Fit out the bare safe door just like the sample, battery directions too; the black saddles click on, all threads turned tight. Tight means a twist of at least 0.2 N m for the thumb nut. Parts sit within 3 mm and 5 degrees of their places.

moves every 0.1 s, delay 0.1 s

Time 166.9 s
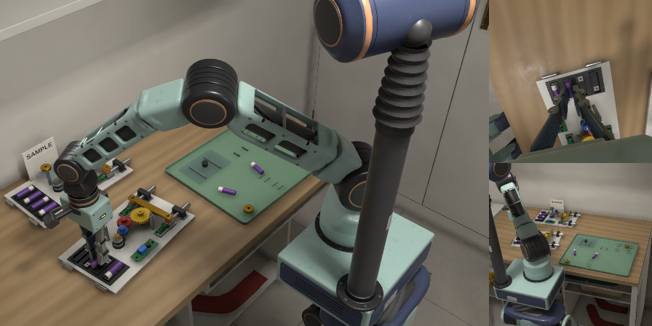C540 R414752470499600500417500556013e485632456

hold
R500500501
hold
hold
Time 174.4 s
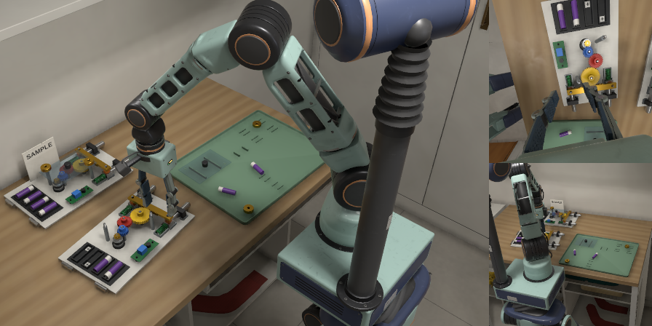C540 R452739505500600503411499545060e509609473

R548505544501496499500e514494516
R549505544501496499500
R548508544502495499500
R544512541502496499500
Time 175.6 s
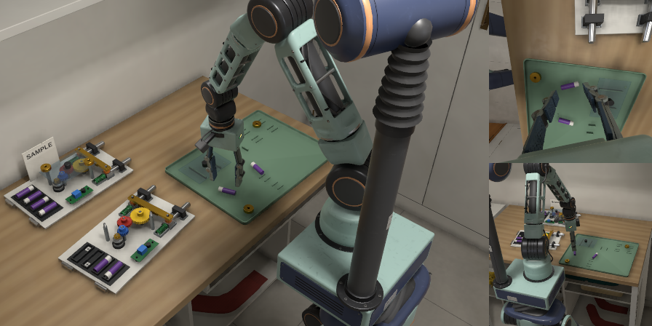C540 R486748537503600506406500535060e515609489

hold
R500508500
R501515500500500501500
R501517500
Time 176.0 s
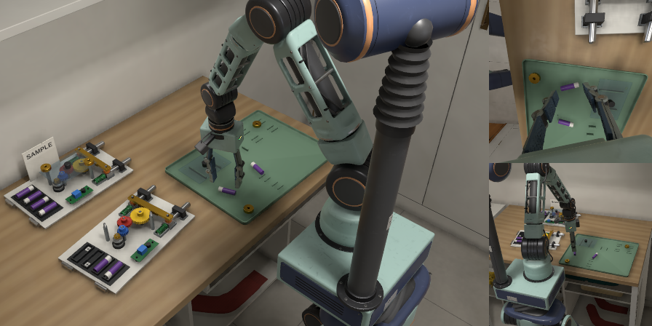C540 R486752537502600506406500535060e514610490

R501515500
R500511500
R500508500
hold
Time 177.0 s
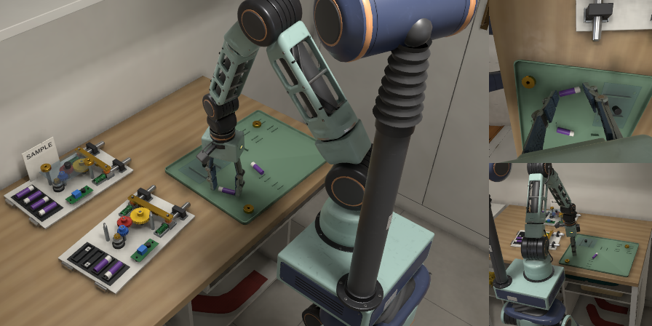C540 R486757537502600507406499535053e511613493

hold
hold
hold
R500495500
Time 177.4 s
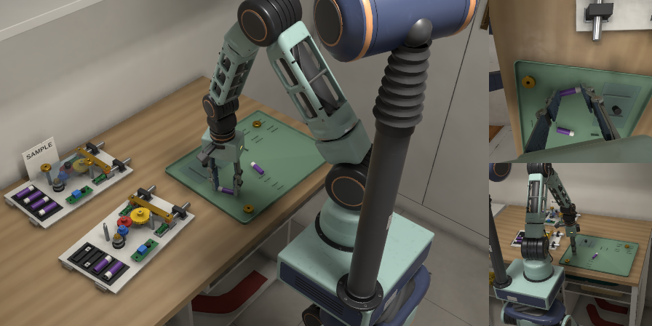C540 R486757537502600506406499535049e511613493

R500486500
R495474496500497500500
R486462488500493500500e516483475
R473462479500487500500e513485472
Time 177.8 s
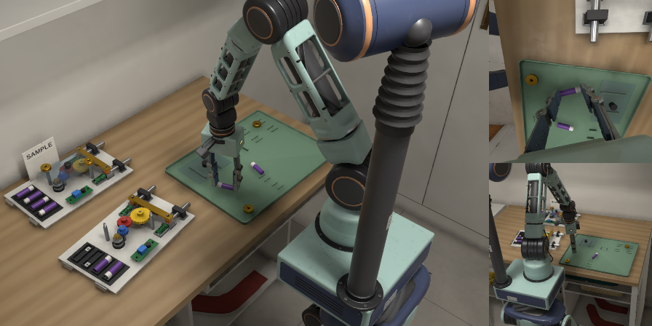C540 R484749536501600507405499532049e516608487

R460473469500481499500
R451485463500477499500
R448493460500475500500
R450498461500475500500
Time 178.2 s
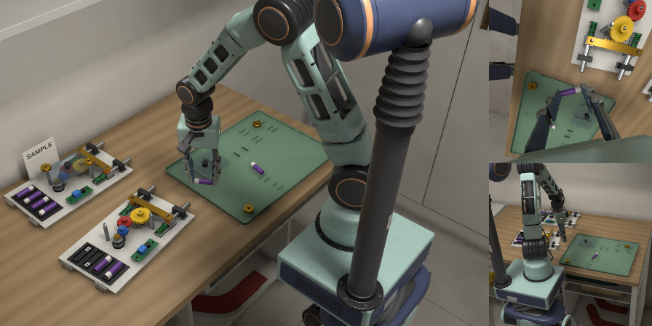C540 R466738521500600507400500502049e515606478

R448498460499474501500
R448498460499475501500e481510491
R448498460500475501500e479512489
R449498461500476501500e479513492
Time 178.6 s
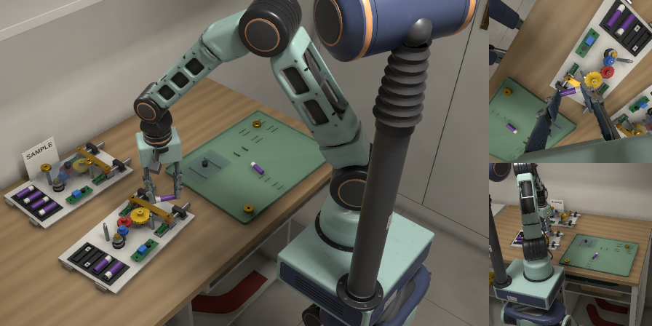C540 R444737503497600507407500464049e507611474

R449498460500476501500e477515493
R450500461500476501500e475518493
R449504460500475500500e472523494
R454515464499478500500e471528495
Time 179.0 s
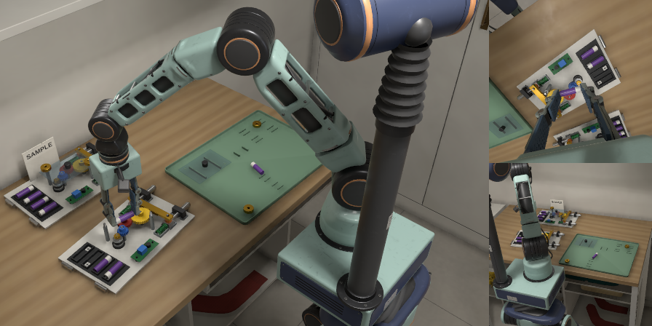C540 R421736485495600506427500432049e495619471

R464529472499483501500
R477533482500488502500
R490527493
R498517500
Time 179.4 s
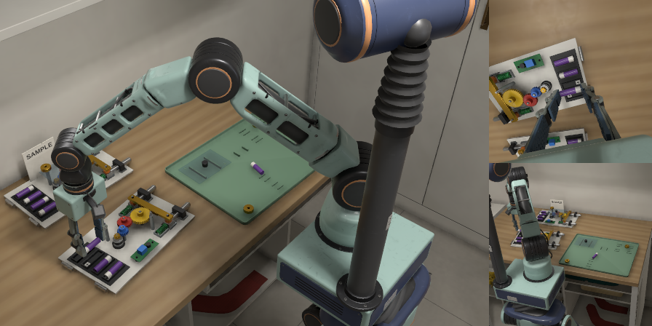C540 R408748474494600504444500417049e485631469

R501507501
hold
hold
hold
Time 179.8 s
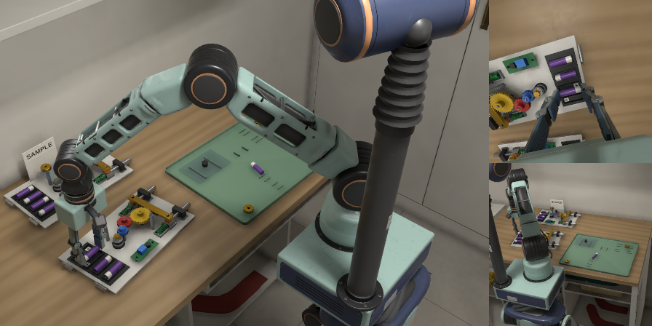C540 R408751474493600504444500417049e485631469

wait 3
R500501501
R500502501
R501503501499500499500
R502504500
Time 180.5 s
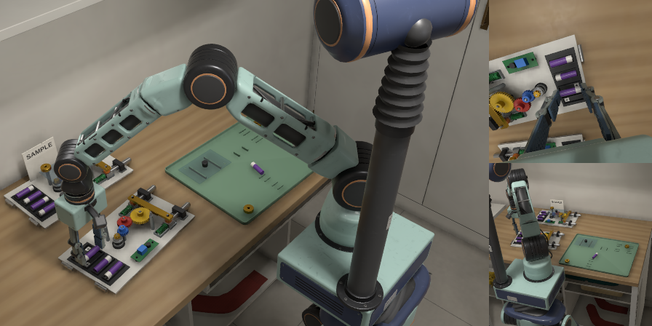C540 R408752475494600504444500417049e484632470

R501504500
R501504500
R500505500
R500505500
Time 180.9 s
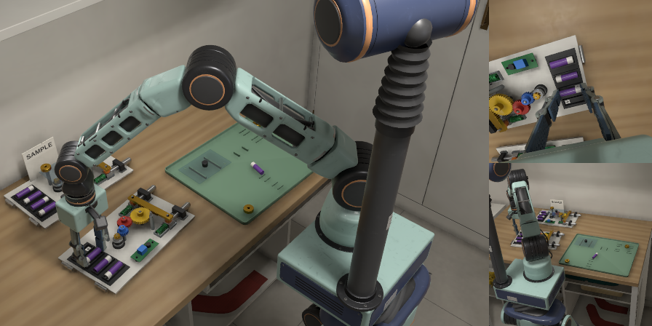C540 R408754475494600503444499417049e484633470

R500505500
R500506500
R500507500
R500508500
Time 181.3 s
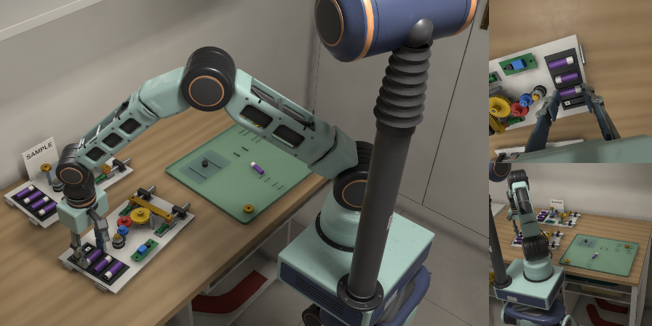C540 R408755475494600503444499417049e483633470

R500510501
R500512501
R500512501
hold
R499501500
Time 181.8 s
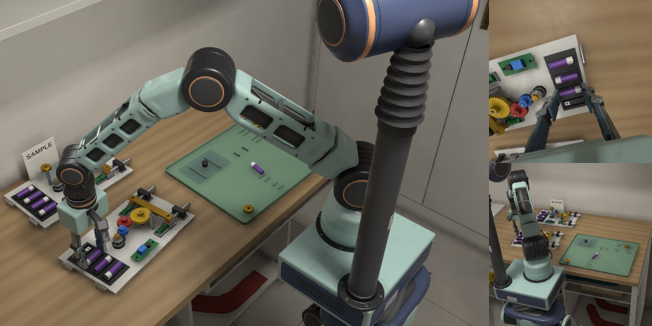C540 R408755475494600503444499417049e483634470

hold
hold
hold
hold
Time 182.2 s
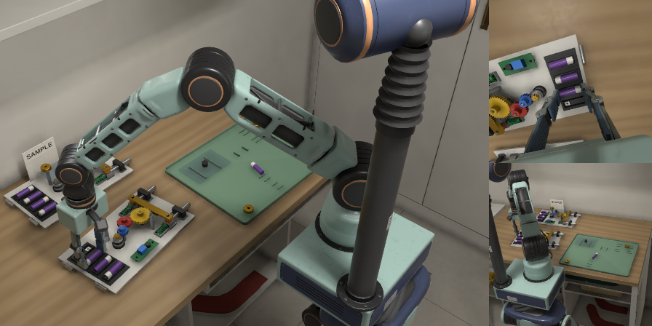C540 R408755475494600503444499417049e483633471

hold
R500500500
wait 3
R500500500500500500511
hold
hold
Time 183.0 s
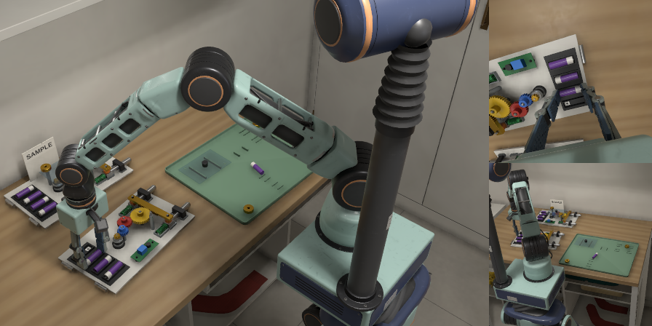C540 R408755475494600503444499417060e483633471

hold
R500497500
R500489500
R503479502500502500500
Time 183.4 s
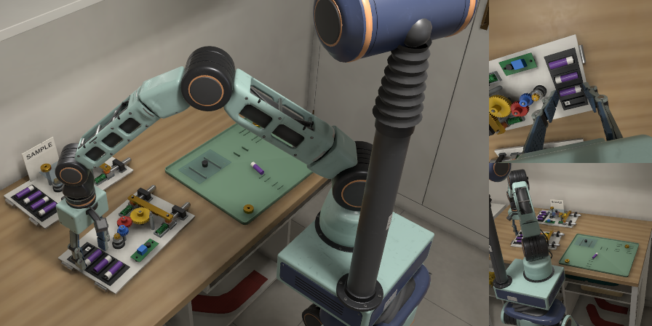C540 R408753475494600503444499417060e484632471

R509467507500505500500
R518463516500510500500
R531472527500517500500
R542485536500523500500
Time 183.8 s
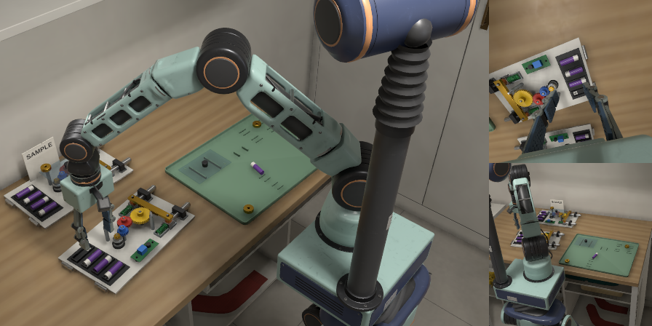C540 R417739482494600504432499427060e494621472

R546494540500526499500e525479504
R547500540500527499500
R546504539500526499500
R547504540500526499500
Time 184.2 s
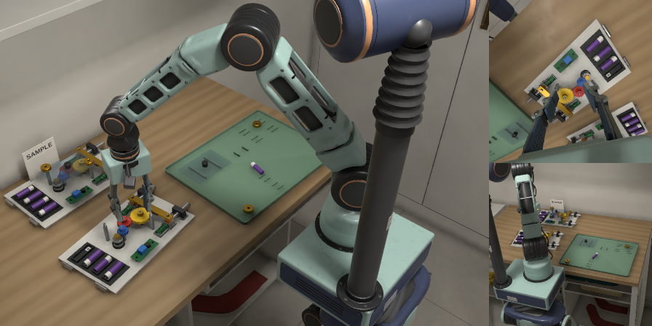C540 R437738499496600506409499459060e504613475

R548504541500526499500
R547504540500526499500
R547504539500526499500e512493507
R547503539501526499500e511495507
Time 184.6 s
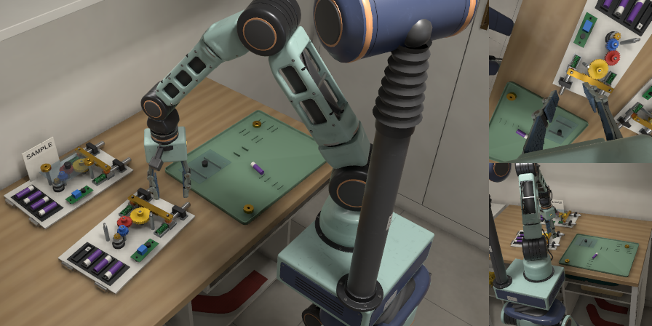C540 R458740518499600506400499499060e511609480

R547503539501526499500e510496510
R547504540500526500500e509498512
R546504540500526500500
R547504539500526499500
